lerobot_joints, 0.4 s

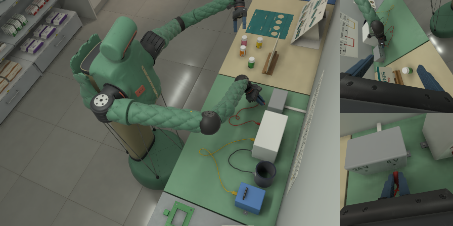R joints 90 -11 -115 84 -132 72 108, 739 366 49, 66 4 -75, 7 -100 0, 12. L joints -26 56 57 110 -64 101 -124, 455 687 296, 31 -71 -63, -61 36 -71, 110. Torso joints 742. Base. Camera 967 -737 1649, -38 41 -83, 87 47 -16
{"right_j1.pos": 89.6, "right_j2.pos": -11.1, "right_j3.pos": -115.3, "right_j4.pos": 83.9, "right_j5.pos": -132.0, "right_j6.pos": 71.8, "right_j7.pos": 108.1, "right_grip.pos": 11, "left_j1.pos": -26.2, "left_j2.pos": 55.8, "left_j3.pos": 57.2, "left_j4.pos": 109.6, "left_j5.pos": -64.0, "left_j6.pos": 101.2, "left_j7.pos": -123.8, "left_grip.pos": 100, "t1.pos": 742.2, "forward.pos": 0.0, "left.pos": 0.0, "turn_left.pos": 0.0}

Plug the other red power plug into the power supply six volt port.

{"right_j1.pos": 89.6, "right_j2.pos": -11.1, "right_j3.pos": -115.3, "right_j4.pos": 83.6, "right_j5.pos": -132.4, "right_j6.pos": 71.5, "right_j7.pos": 108.1, "right_grip.pos": 0, "left_j1.pos": -26.2, "left_j2.pos": 55.8, "left_j3.pos": 57.2, "left_j4.pos": 109.6, "left_j5.pos": -64.0, "left_j6.pos": 101.2, "left_j7.pos": -123.8, "left_grip.pos": 100, "t1.pos": 742.2, "forward.pos": 0.0, "left.pos": 0.0, "turn_left.pos": 0.0}
